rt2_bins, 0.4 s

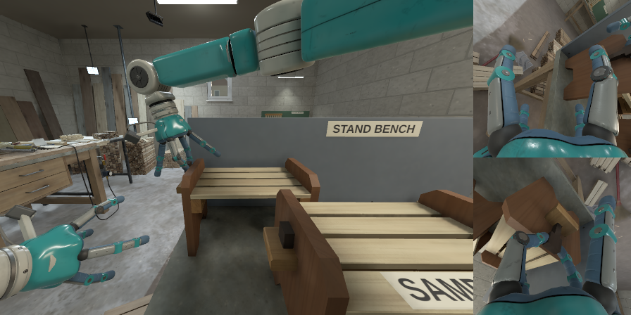R 545 -177 203, -17 -26 -95, 83 -56 1, 19, tips 0 -16 122, 84 0 118, 0 17 122, -85 0 118. L 519 -5 87, 58 -71 -40, 32 -25 91, 126, tips 0 73 123, 73 0 123, 0 -72 123, -73 0 123. Base. Head -35 15. Camera 153 -54 329, 79 -56 -26, -58 -81 0

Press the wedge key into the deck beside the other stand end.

0 128 129 118 128 128 128 245 128 128 128 128 128 128 128 128 128 128 128 128 128 128 128 128 128 128 1 128 128 128 128 128 128 128 128 128 128 128 128 128 128 128 128 128
